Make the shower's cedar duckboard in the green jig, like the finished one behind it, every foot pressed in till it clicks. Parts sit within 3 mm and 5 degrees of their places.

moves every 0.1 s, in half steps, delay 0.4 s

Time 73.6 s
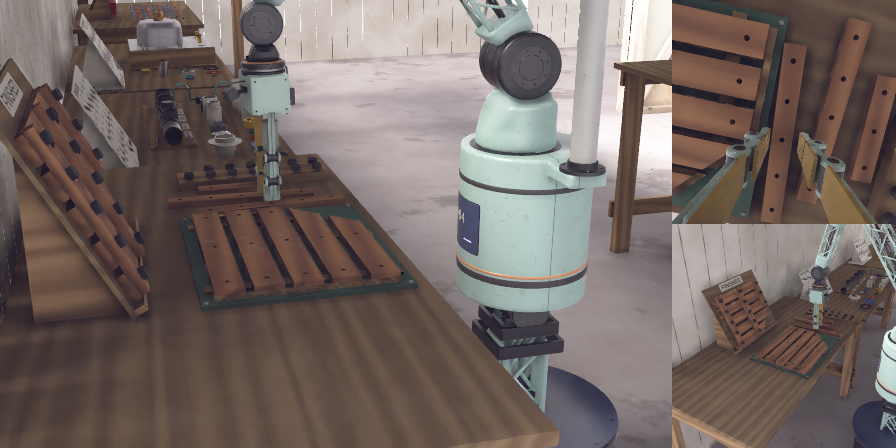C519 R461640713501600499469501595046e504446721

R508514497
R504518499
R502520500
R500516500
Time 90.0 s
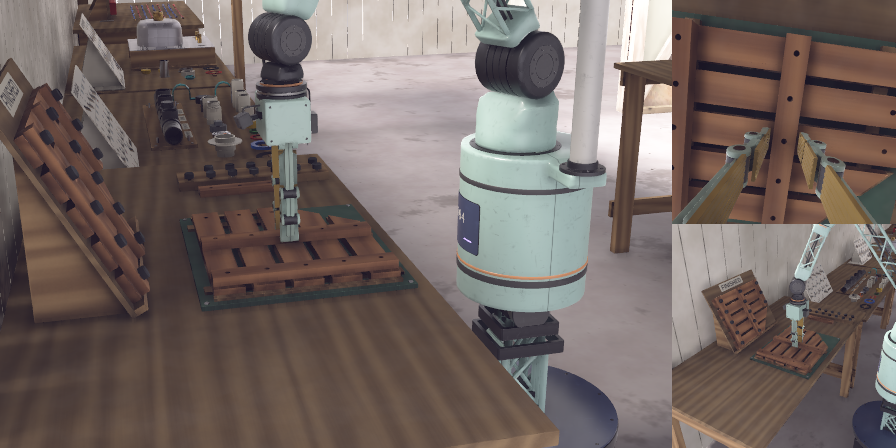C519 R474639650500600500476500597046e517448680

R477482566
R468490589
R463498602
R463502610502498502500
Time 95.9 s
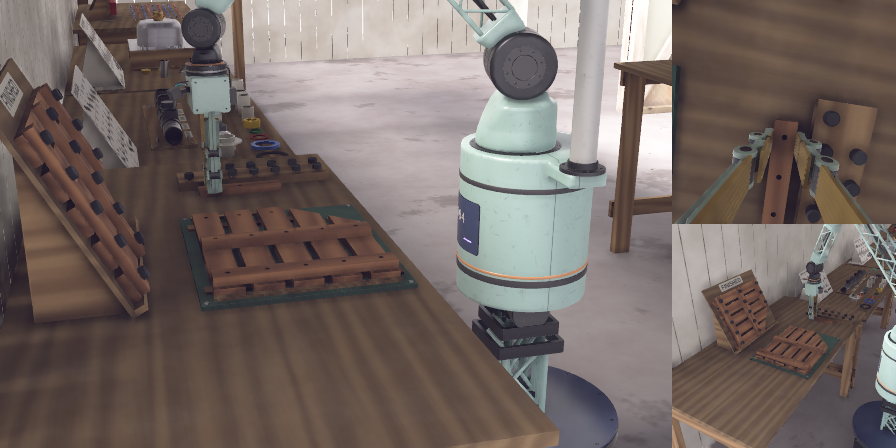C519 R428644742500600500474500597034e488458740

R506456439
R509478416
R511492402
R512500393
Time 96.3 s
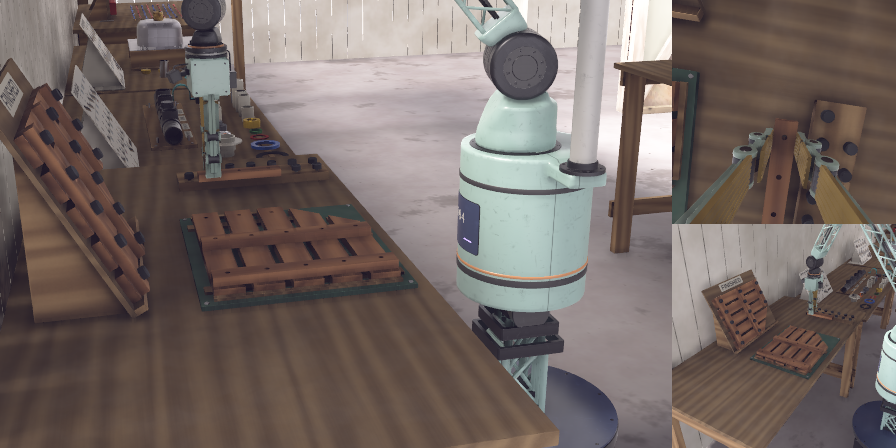C519 R428632738499600500474499597034e496451737

R511500391
R511500389
R511502391
R511502400
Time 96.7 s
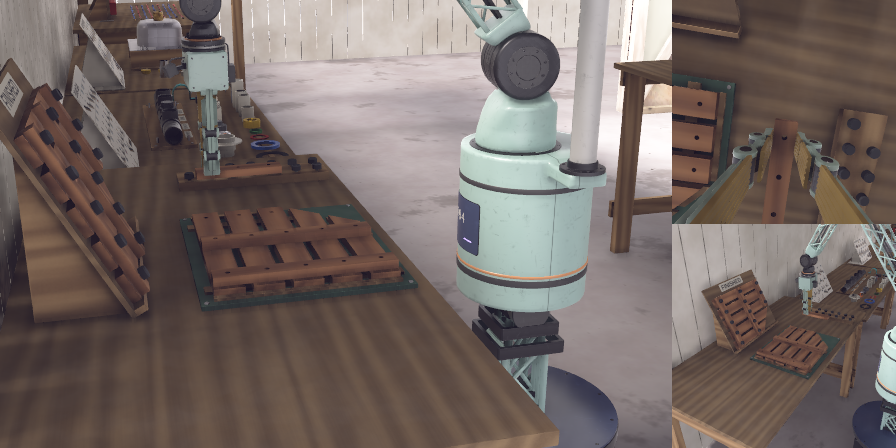C519 R430629719500600502474498597034e499449725

R510502410
R508506424
R506514441
R503524461
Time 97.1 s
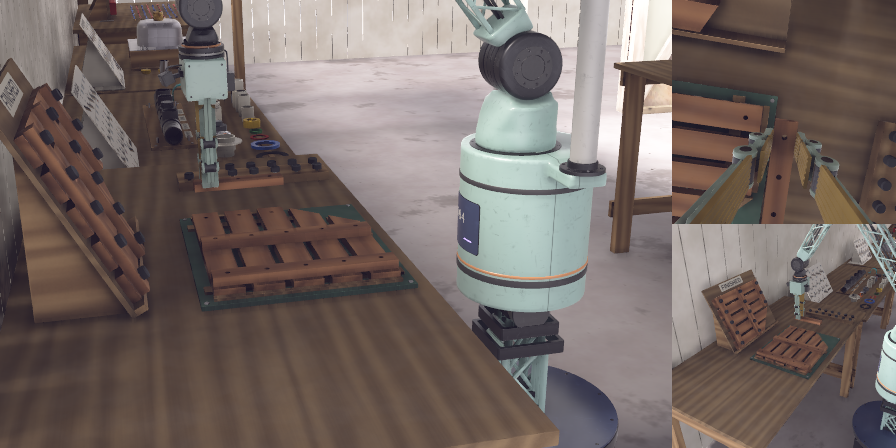C519 R432630697500600502474498597034e500450712

R503528475
R501526490
R500518498
R500510500
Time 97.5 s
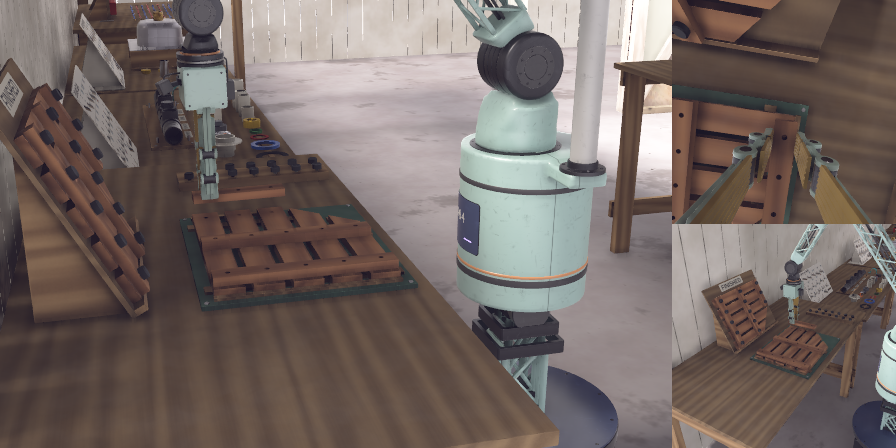C519 R434632685500600502474498597034e499452705

R500504500
hold
hold
hold
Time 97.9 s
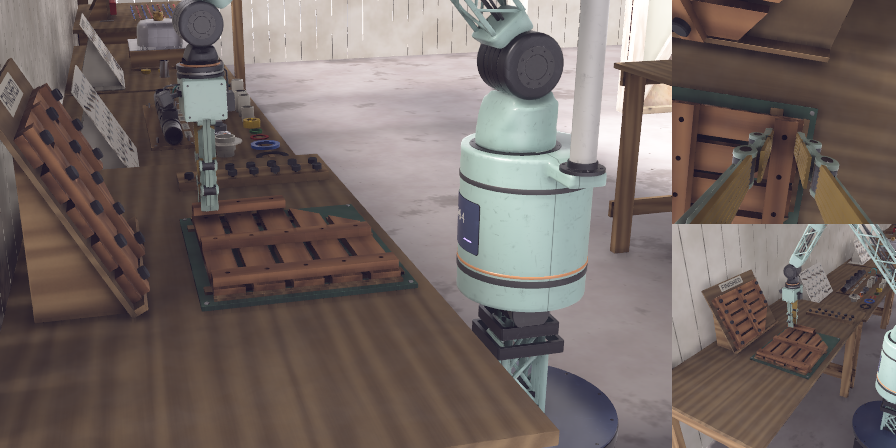C519 R434636683500600500474500597034e497454704

R500504502
R500508502500502500500
R500510502500504500500
R498508502
R498508500
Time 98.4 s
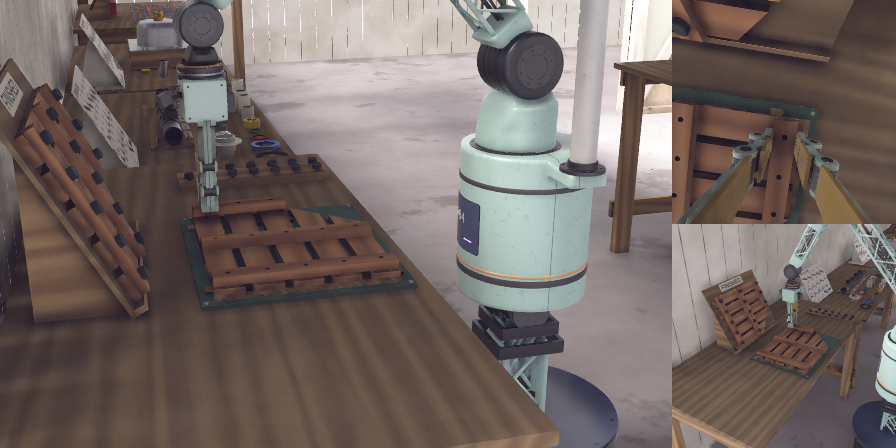C519 R434636683500600500474500597034e497454704

R500508500
hold
hold
R500502500500500500511
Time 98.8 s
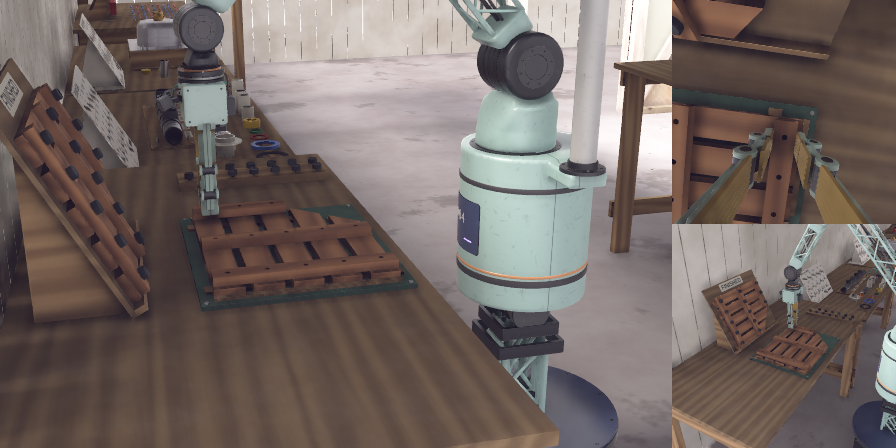C519 R433638684500600500476500597034e495455704

hold
hold
hold
hold
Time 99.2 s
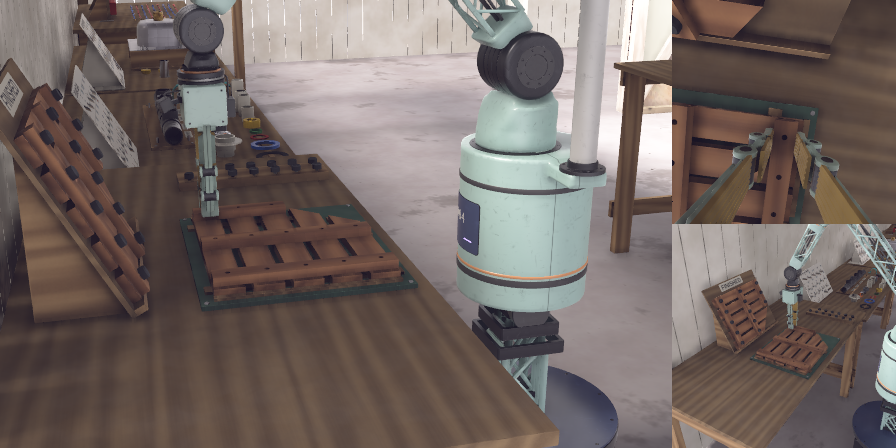C519 R434639684500600500476500597035e495455703

hold
R500494500
R498486502
R497478510
R497476521500500500489
R496478543
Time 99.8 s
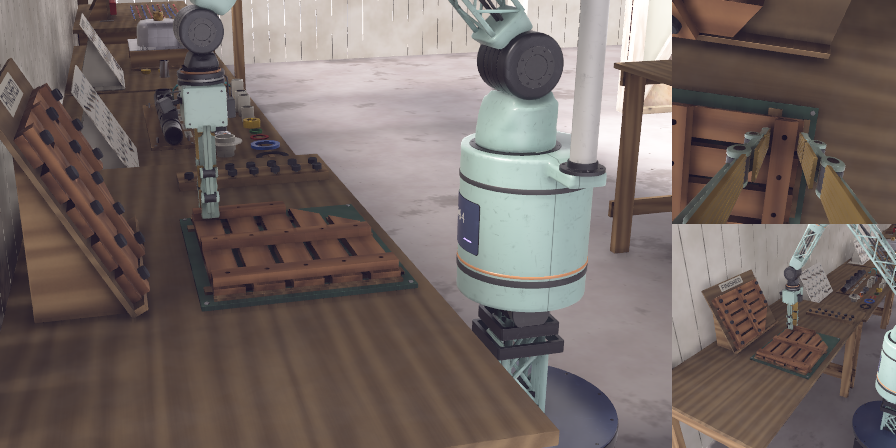C519 R434639684500600500476500597046e495455703

R493484564
R488492588
R488498603
R487500611500502500500
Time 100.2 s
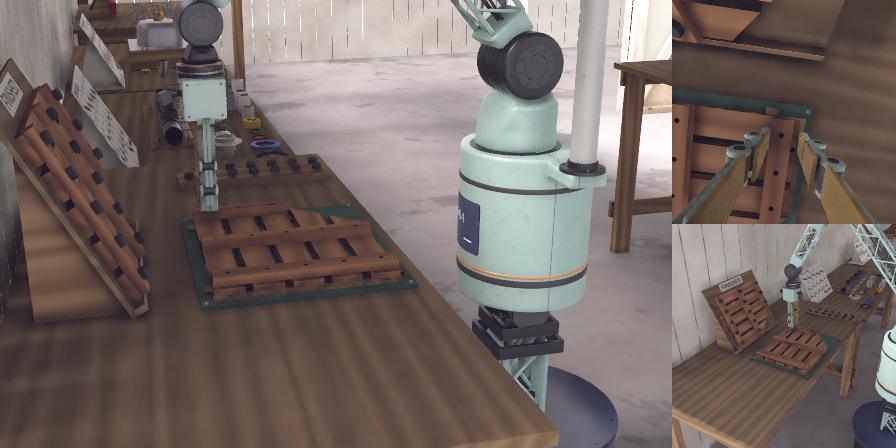C519 R433635686500600500476500597044e498453707

R487500613
R485500615
R485502613
R487502613
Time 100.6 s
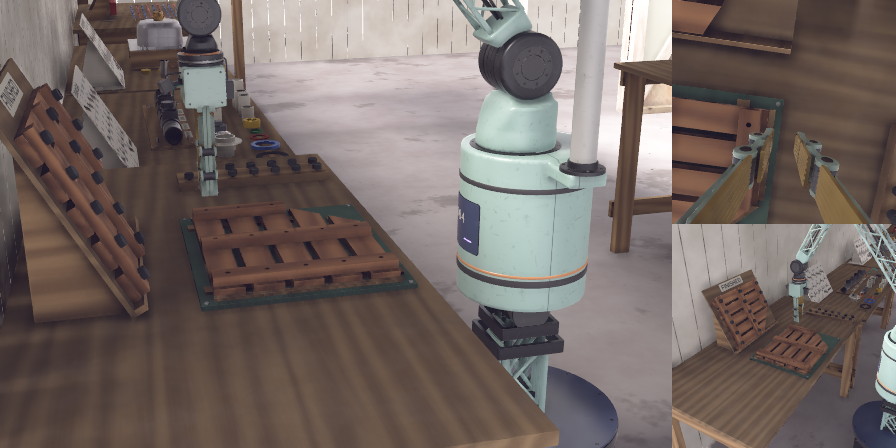C519 R431633705500600499476501597035e497451720

R487502613
R486500607
R487500597
R490502578
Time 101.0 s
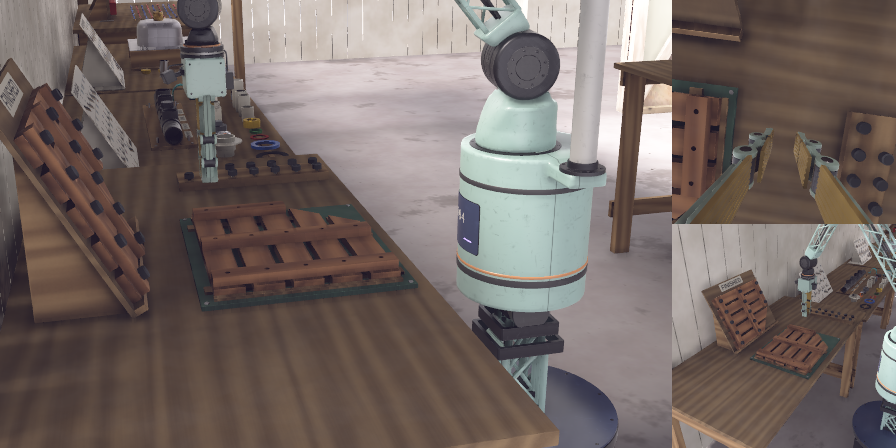C519 R428633728500600498477502597035e495451734

R492504562
R496506541
R497508525
R497506510
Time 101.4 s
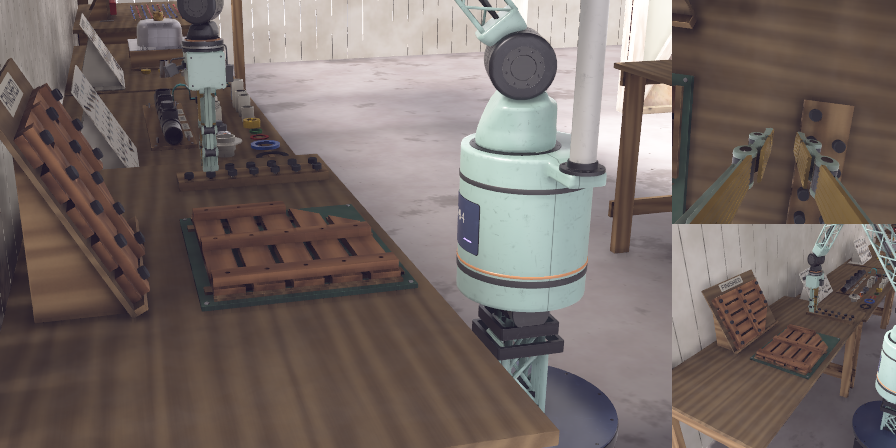C519 R425633749500600498477502597035e494453746

R499506504
hold
hold
hold
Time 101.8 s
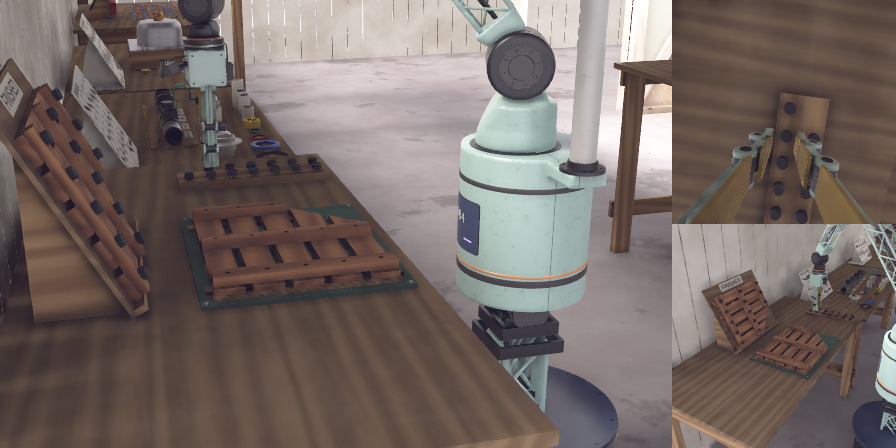C519 R425634757500600499477501597035e493454749

R500512500
R500526500
R500530500
R502522500
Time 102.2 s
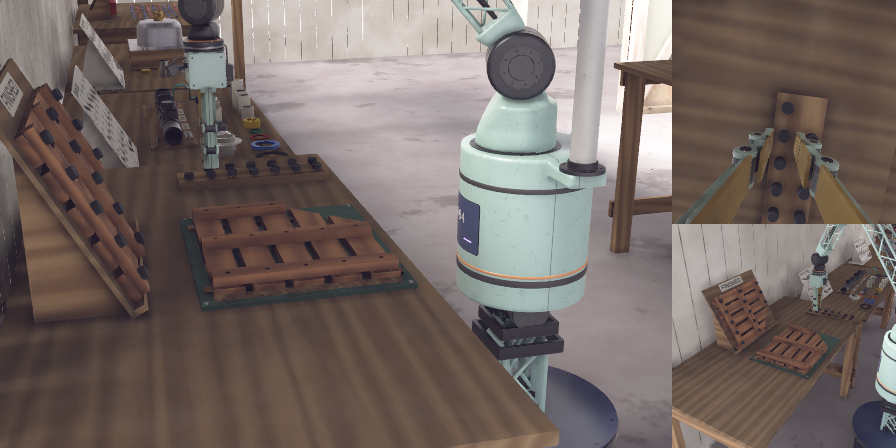C519 R425635757500600500477500597035e493454749

R502512500
R500508500
hold
R500500500500500500465
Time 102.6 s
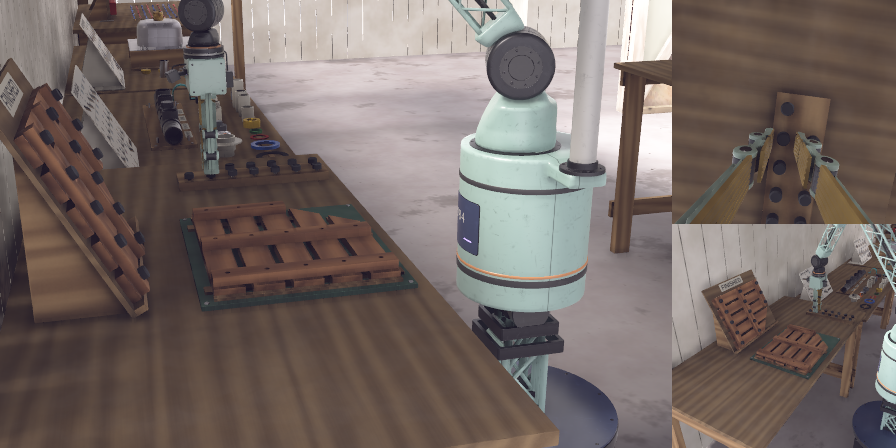C519 R425639757500600500477500597035e489457749

hold
hold
hold
hold
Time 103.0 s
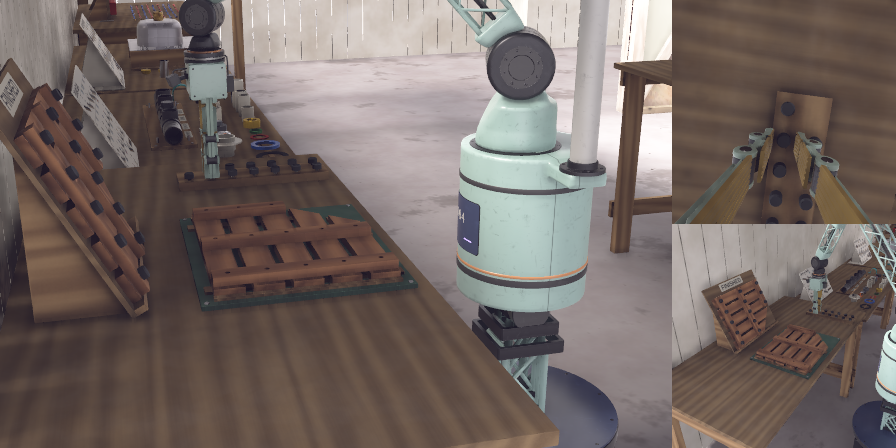C519 R425641757500600500477500597035e489457749

hold
hold
hold
R500492500
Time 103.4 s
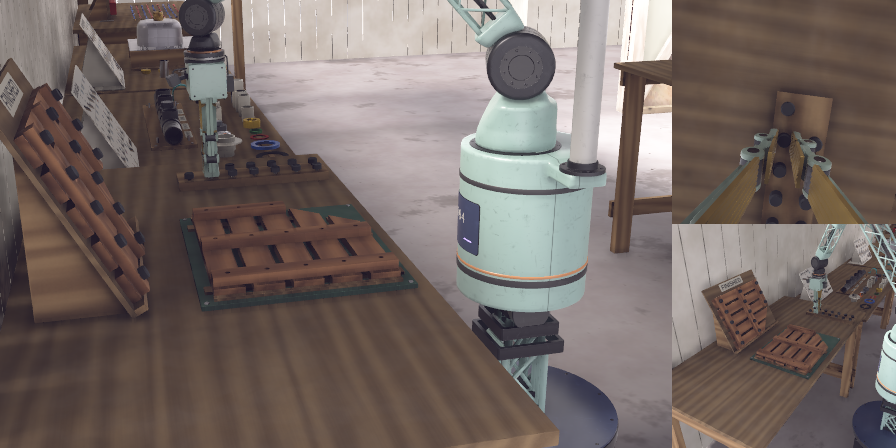C519 R425641757500600500477500597020e489457749

R500480500
R500462500
R500452498
R505446489
R509448479
R516458457
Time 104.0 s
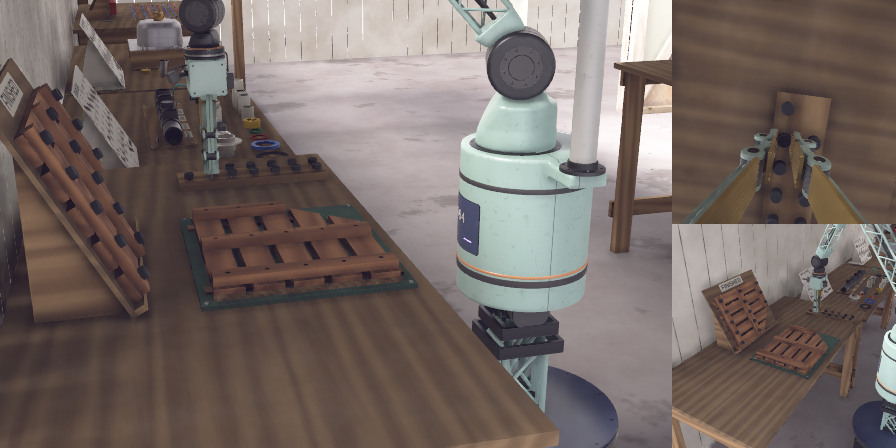C519 R425637757500600500477500597020e491455749

R524470438
R533486415
R541494402
R544500393
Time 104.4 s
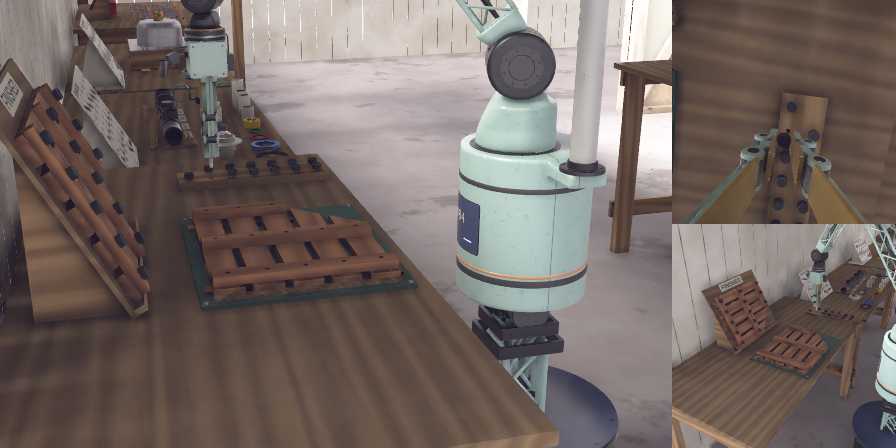C519 R426626753499600500477500597020e499449746

R544500391
R546502391
R544502391
R544500391
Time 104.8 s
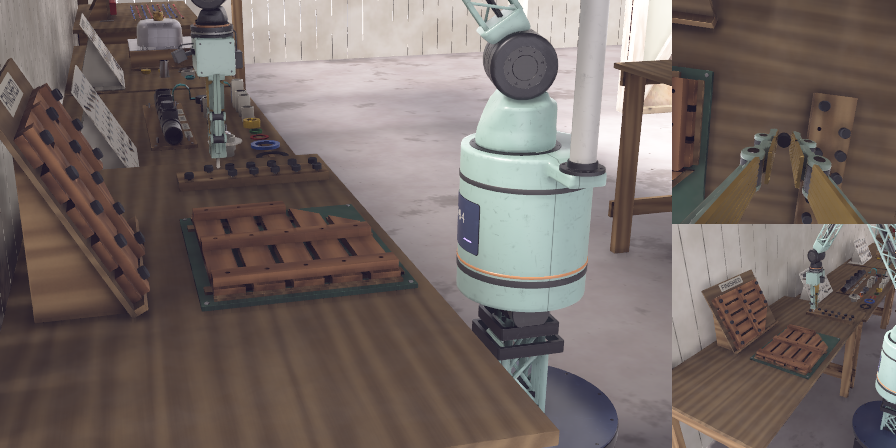C519 R434624734499600502477498597020e505445734

R544500391
R544500393
R544500391
R544500391
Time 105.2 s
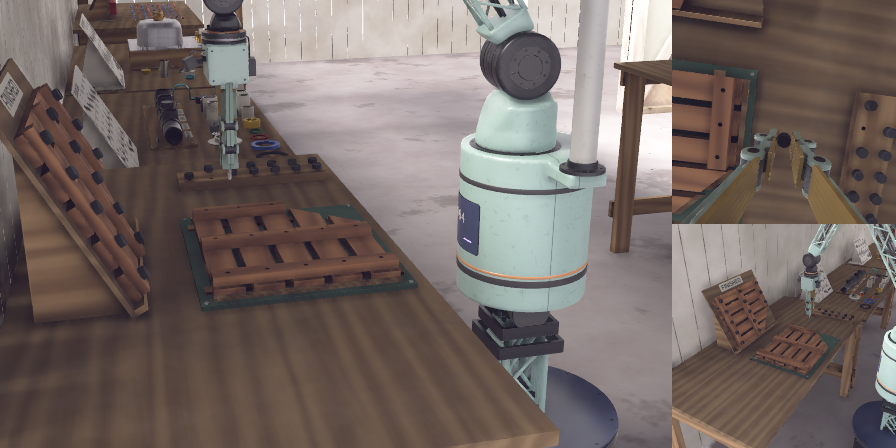C519 R443625711499600502477498597020e509442721

R544502391
R544502393
R544500391
R544500391
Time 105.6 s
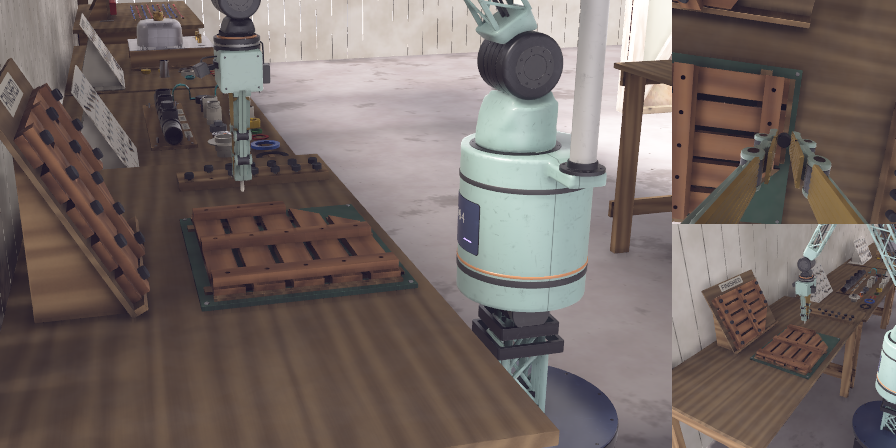C519 R452624689499600502477498597020e514441709

R544500391
R544502391
R543500389
R543500389
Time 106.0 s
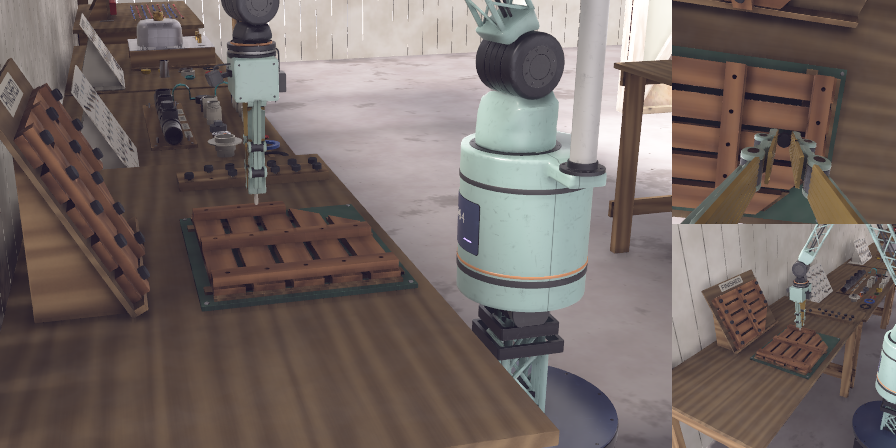C519 R461624667499600502477498597020e519441696

R544500391
R544502391
R544502391
R543500397
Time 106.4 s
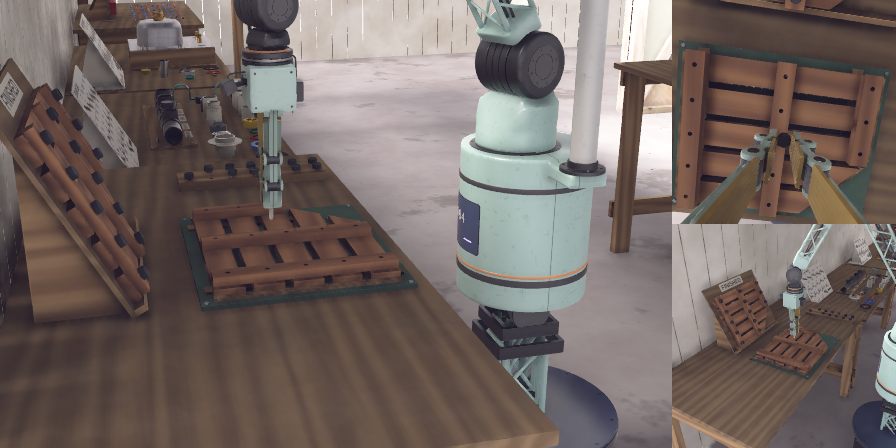C519 R470624645499600502477498597020e525443684

R537502404
R531504419
R524510436
R514512458
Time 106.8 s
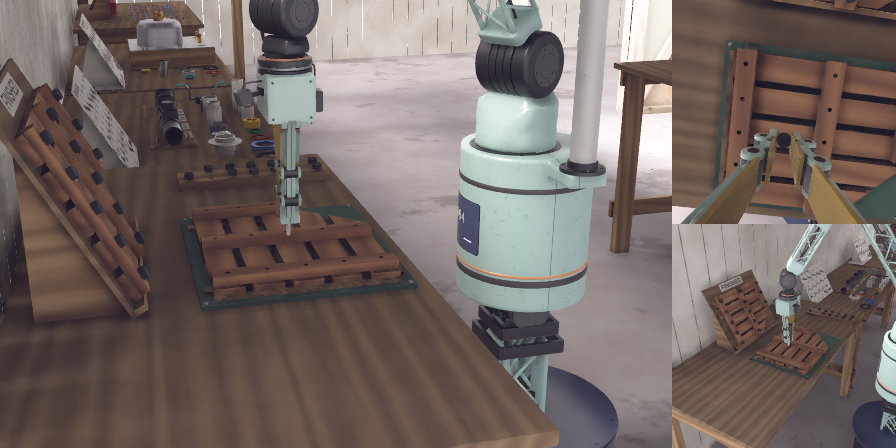C519 R479624623499600502477498597020e530445672

R507516475
R503516490
R501512496
hold
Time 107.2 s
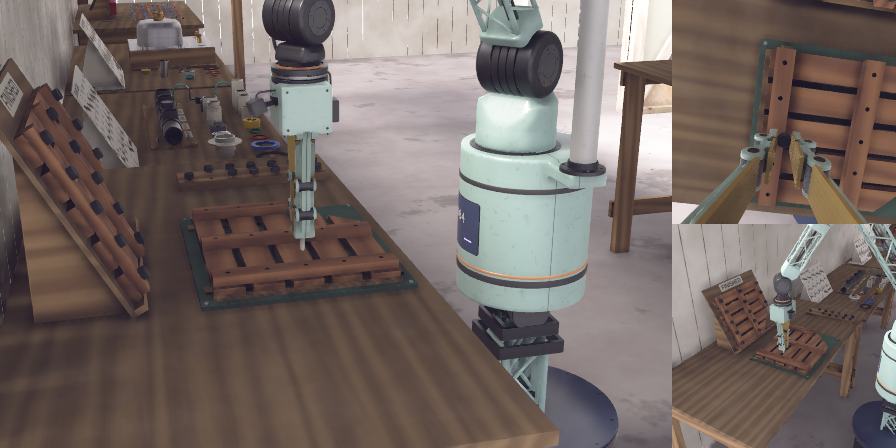C519 R484626610499600501477499597020e532448664

hold
hold
R500508500
R500514500
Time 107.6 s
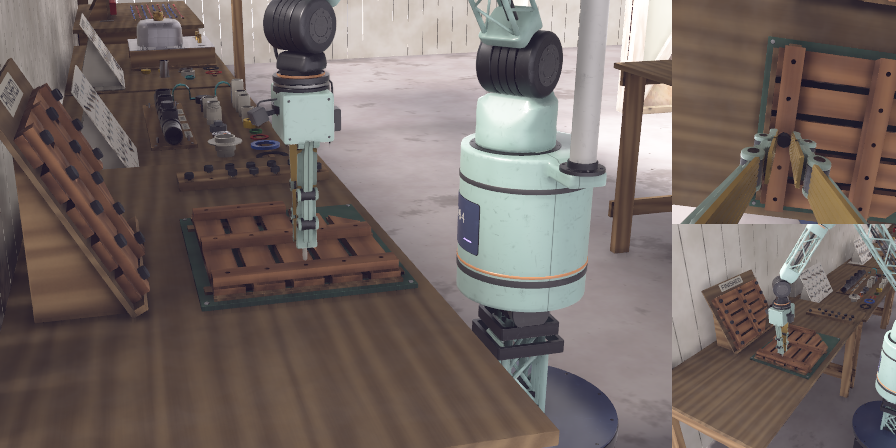C519 R485628608500600500477500597020e531450662

R500518500
R500518500
R500522500
R500524500
R500526500
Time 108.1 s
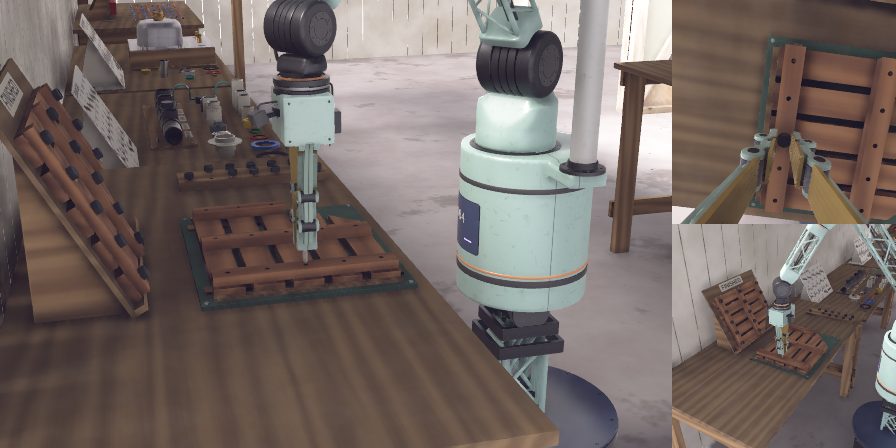C519 R484630608500600500477500597020e530451661

R500528500
R500528500
R500528500
R500520500
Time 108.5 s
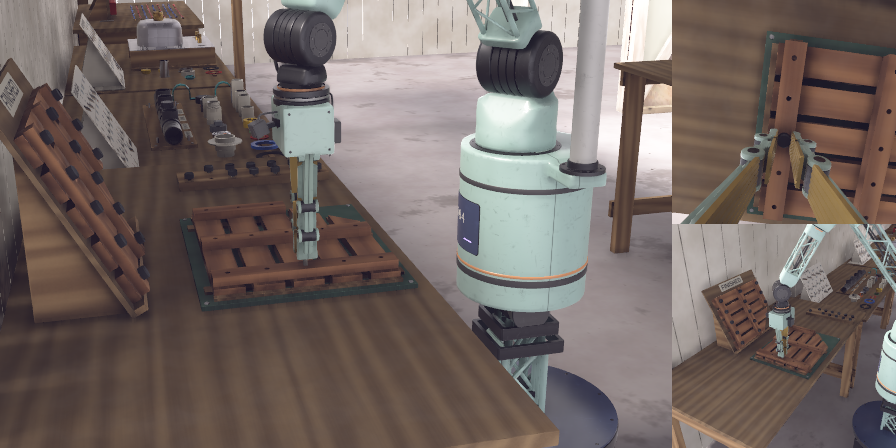C519 R485634608500600500477500597020e528453659

hold
hold
R500512500
R500504500
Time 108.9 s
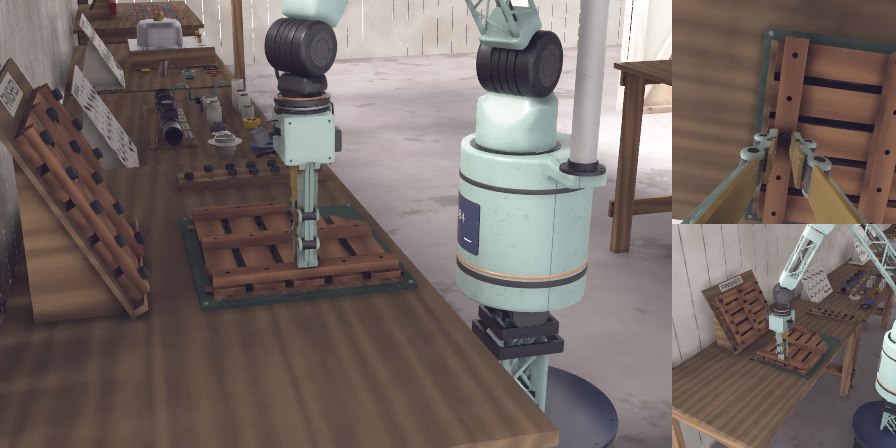C519 R485637608500600500477500597020e527454658

R500500500
R500496500
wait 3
R500500500
R500502500500500500515
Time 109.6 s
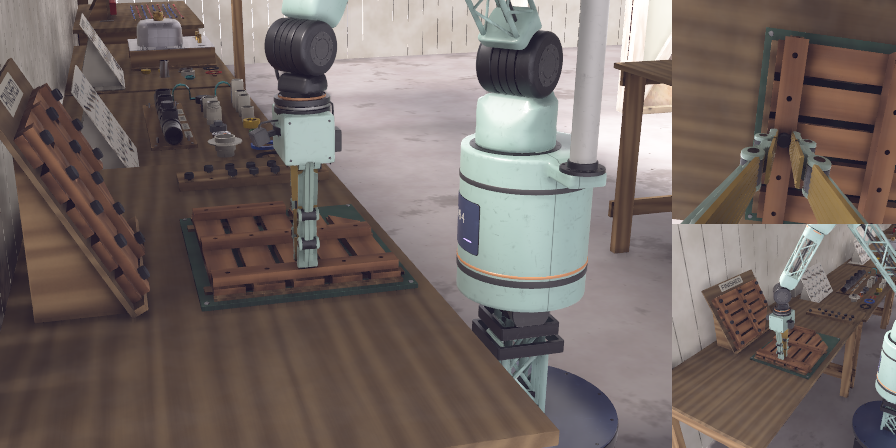C519 R485637608500600500477500597020e528454658

hold
hold
hold
hold
hold
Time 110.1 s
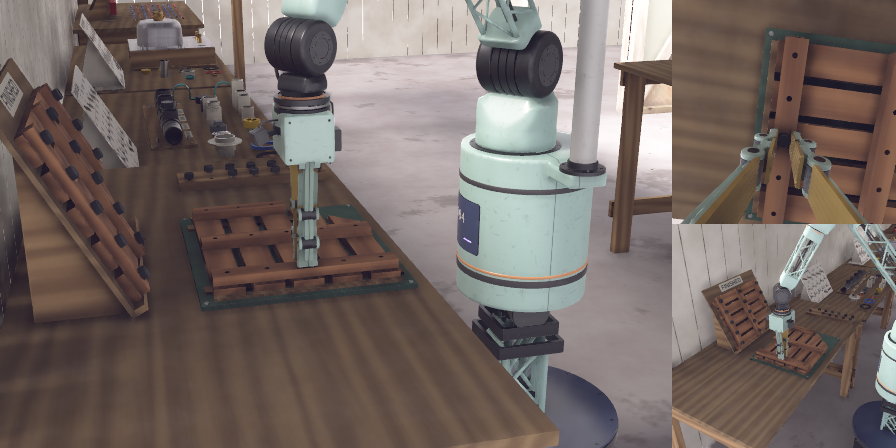C519 R485637608500600500477500597021e527454658

R500494500
R498486500
R497476508
R495472523
R490474544
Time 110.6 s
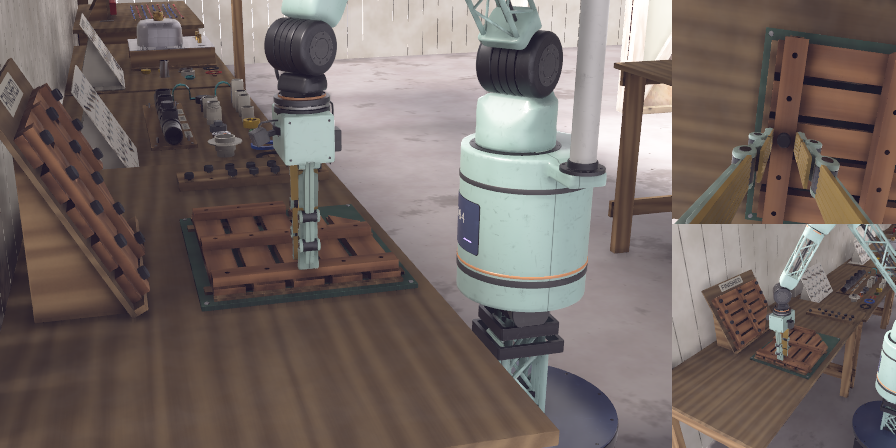C519 R485637608500600500477500597035e528454658

R485480565
R480490588
R476496604
R473500613
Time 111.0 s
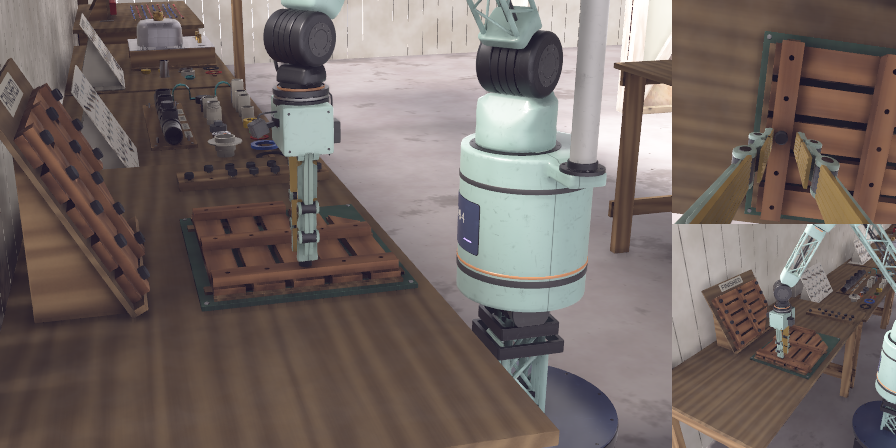C519 R484632611500600500477500597035e529450664

R473502613
R475500612
R473502613
R473500613
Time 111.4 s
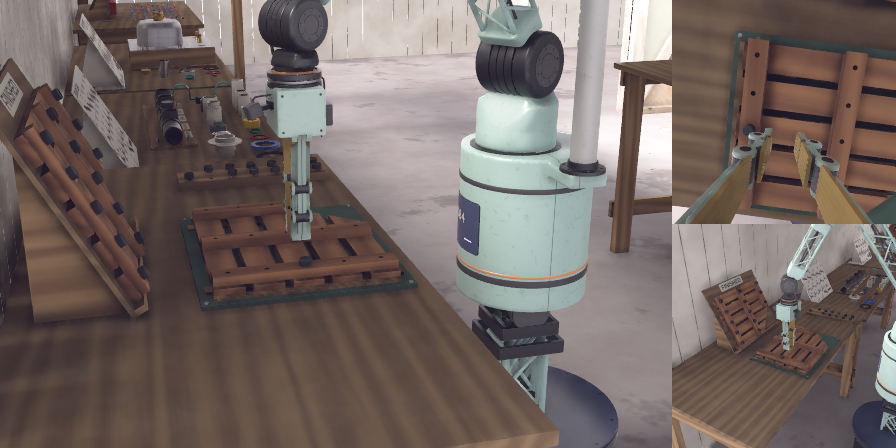C519 R480630630500600499477501597035e526445676

R473500613
R475500614
R473500615
R473500613
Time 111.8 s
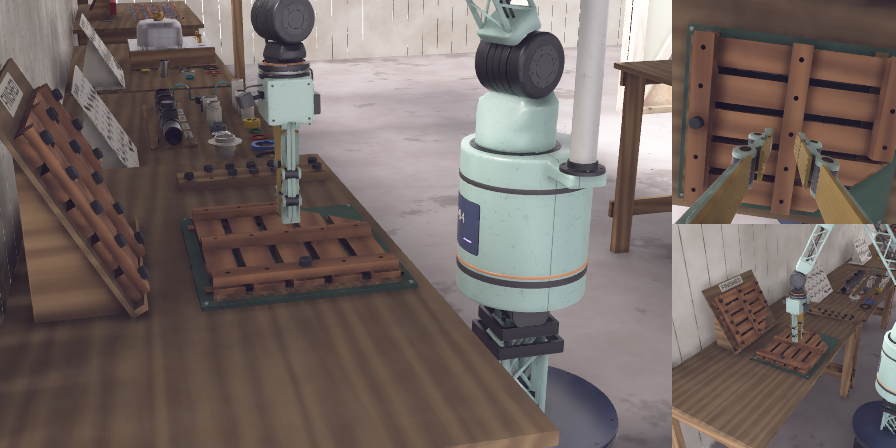C519 R474630653500600498477502597035e522442689

R473500613
R473500613
R473500615
R473502613
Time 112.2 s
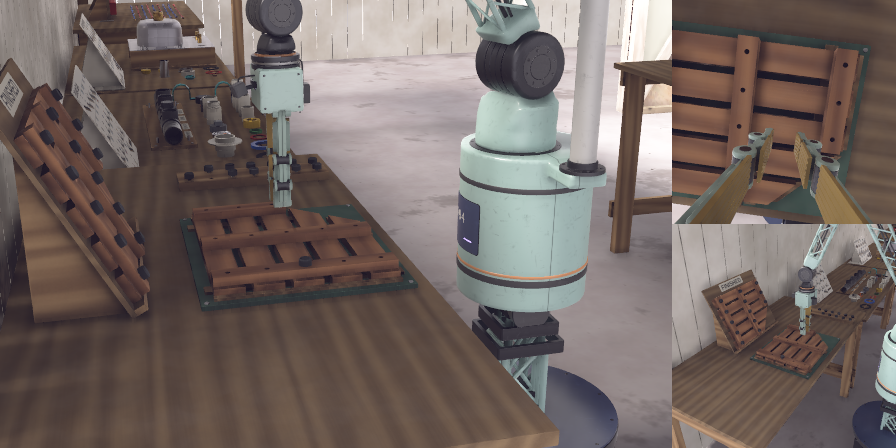C519 R469630676500600497477503597035e518440703

R473502615
R473502615
R473500615
R473500615
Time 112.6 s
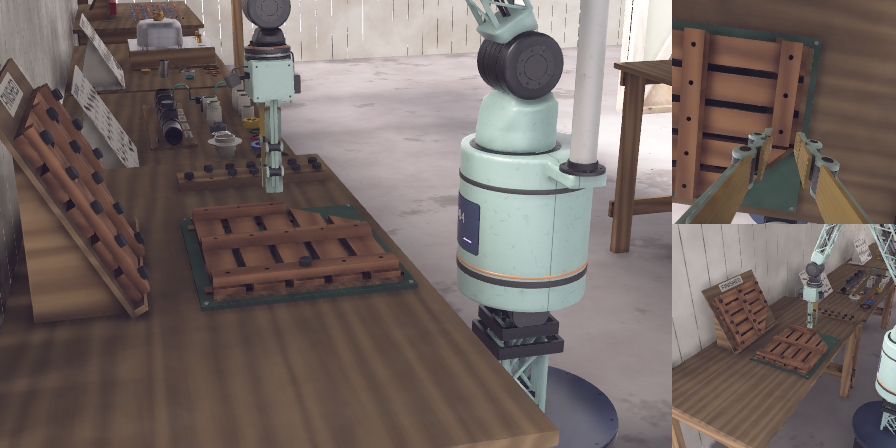C519 R464630699500600497477503597035e514440717

R473500613
R473502613
R471500613
R472500609
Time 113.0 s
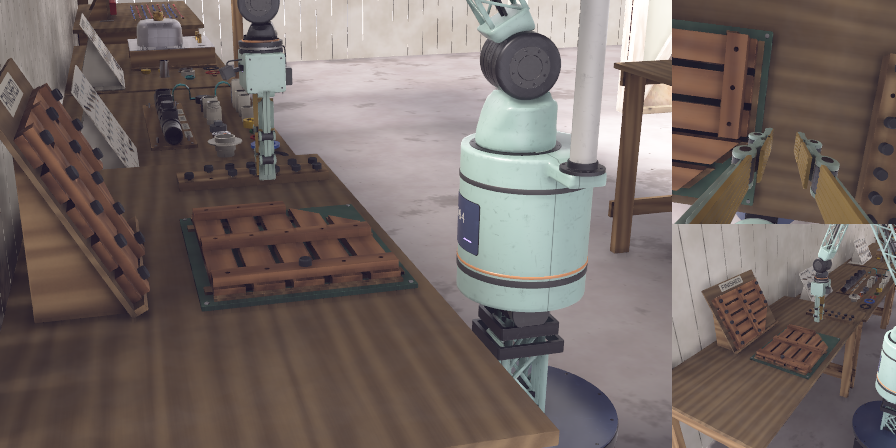C519 R458630722500600497477503597035e511440731

R477502598
R481506581
R485512565
R488516544
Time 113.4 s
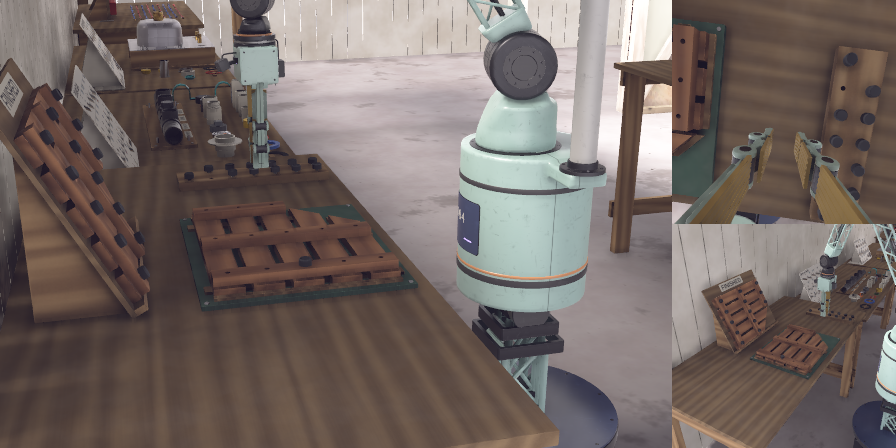C519 R453630745500600497477503597035e509442744

R492520527
R496518513
R499514504
R500508500
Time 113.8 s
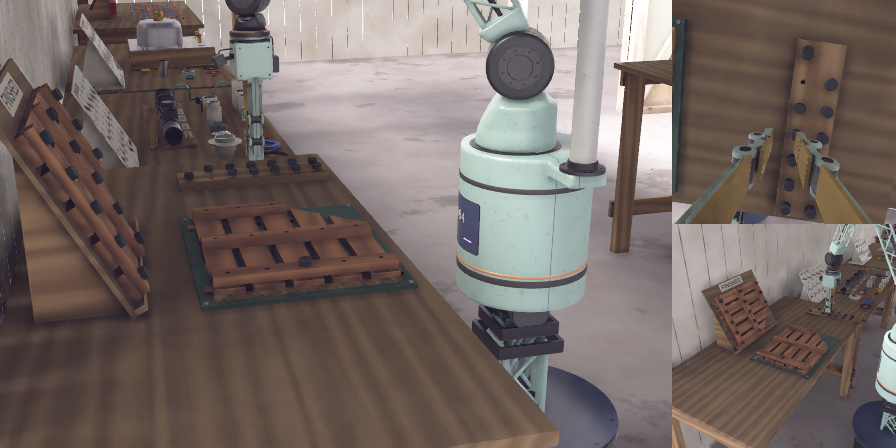C519 R450631761500600498477502597035e506444752

hold
R500500500
hold
R500502500
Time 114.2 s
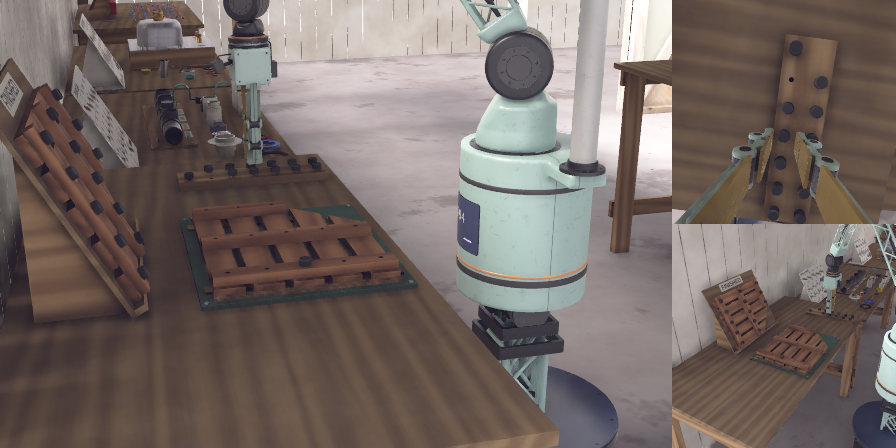C519 R449635763500600499477501597035e504446753

R500514500
R500524500
R498528500
R500522500
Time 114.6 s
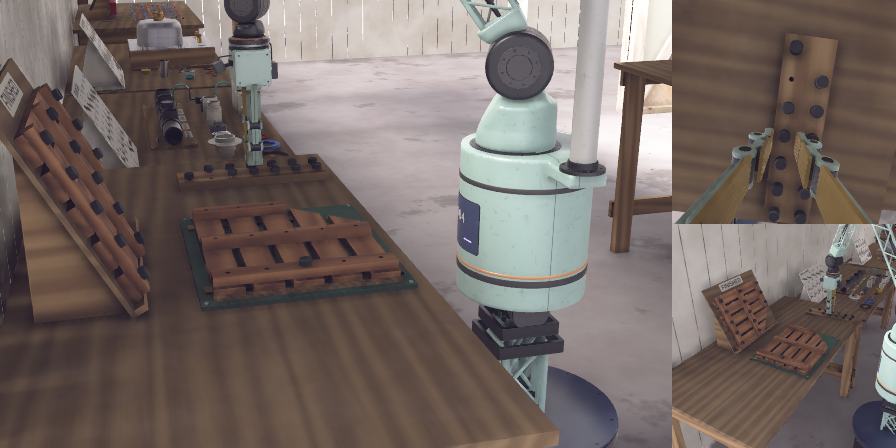C519 R449635763500600500477500597035e504446753

R500514500
R500506500
hold
hold
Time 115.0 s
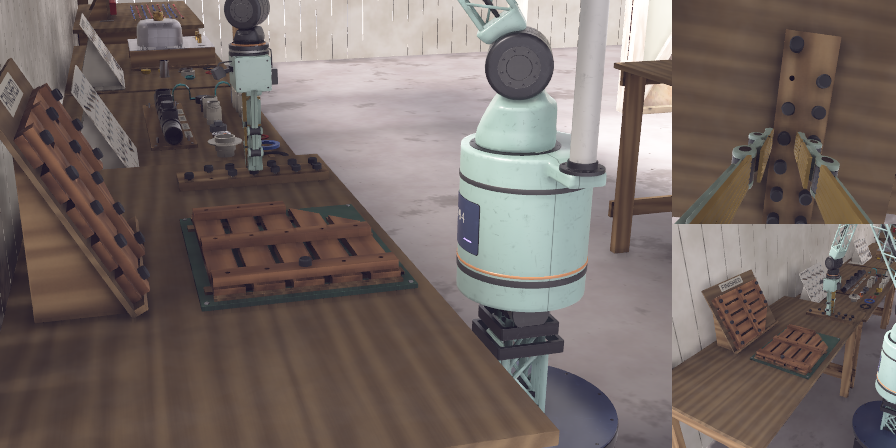C519 R449639763500600500477500597035e500449754

R500500500500500500464
hold
hold
hold
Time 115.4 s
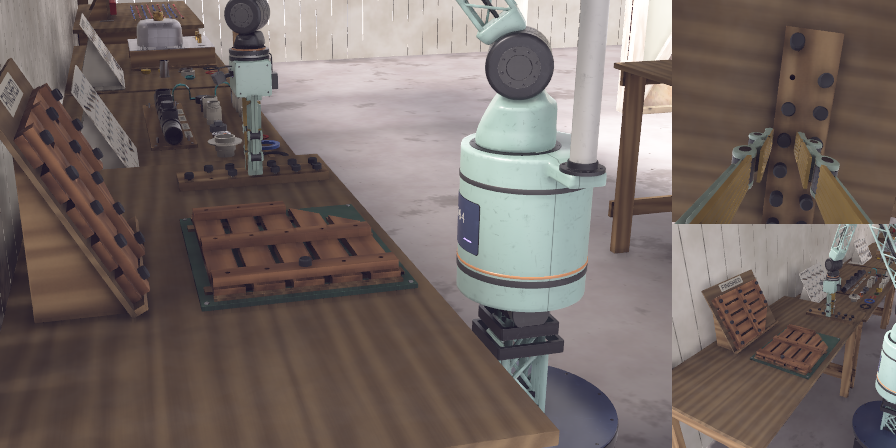C519 R449641763500600500477500597035e499450754

hold
hold
hold
hold
R500490500
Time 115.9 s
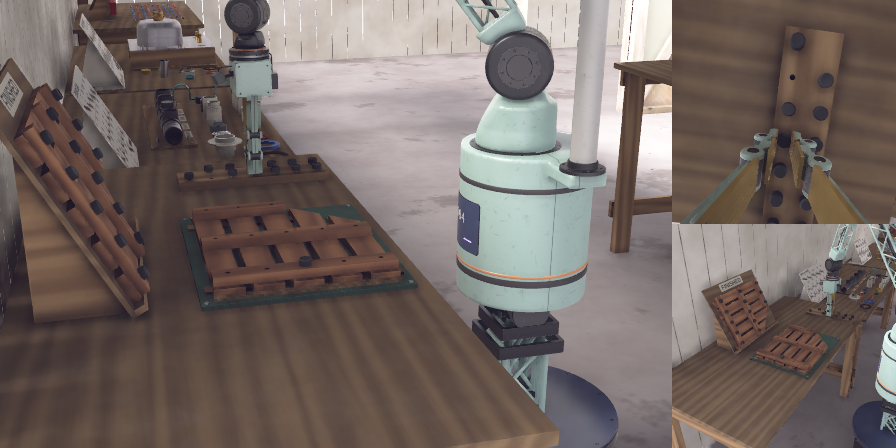C519 R449641763500600500477500597020e499450754

R500478500
R500460500
R500450498
R503444490
R505444477
R512456454
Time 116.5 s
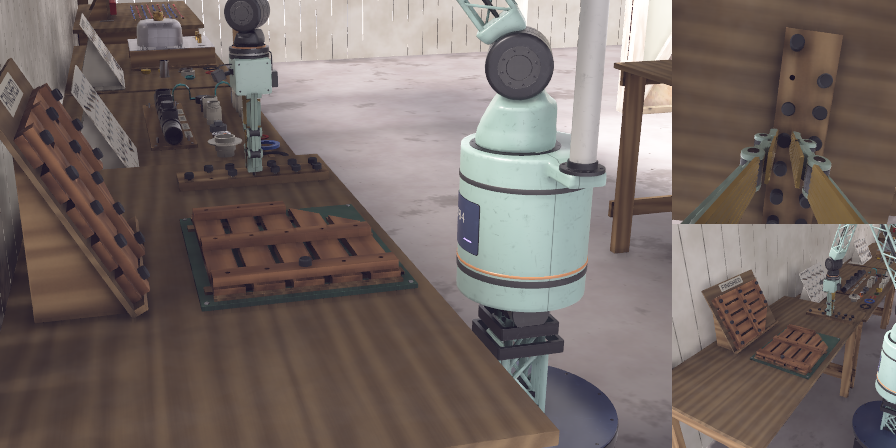C519 R449638763500600500477500597020e503447753

R517468429
R520486406
R524496392
R527502385
